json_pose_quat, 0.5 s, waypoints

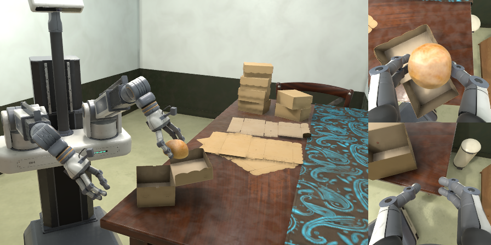R 640 23 85, 38 60 -70, 84 -54 0, 35, tips 0 -27 145, 12 26 147, -12 26 146. L 650 277 193, 41 40 -82, 66 -75 -3, 71, tips 0 45 145, 12 -43 147, -12 -44 147. Camera 1625 -199 652, -84 44 -32, 45 89 3
{"right": {"position": [0.640, 0.023, 0.085], "rotation": [0.185, -0.808, -0.444, -0.339], "gripper": 0.035, "thumb": [0.000, -0.027, 0.145], "index": [0.012, 0.026, 0.147], "middle": [-0.012, 0.026, 0.146]}, "left": {"position": [0.650, 0.277, 0.193], "rotation": [0.121, -0.893, -0.333, -0.276], "gripper": 0.071, "thumb": [0.000, 0.045, 0.145], "index": [0.012, -0.043, 0.147], "middle": [-0.012, -0.044, 0.147]}}

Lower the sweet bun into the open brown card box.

{"right": {"gripper": 0.036, "index": [0.012, 0.026, 0.146], "middle": [-0.012, 0.026, 0.147]}, "left": {"position": [0.600, 0.218, 0.144], "rotation": [0.159, -0.844, -0.452, -0.240], "gripper": 0.069, "thumb": [0.000, 0.044, 0.145], "index": [0.012, -0.042, 0.146], "middle": [-0.012, -0.043, 0.147]}}
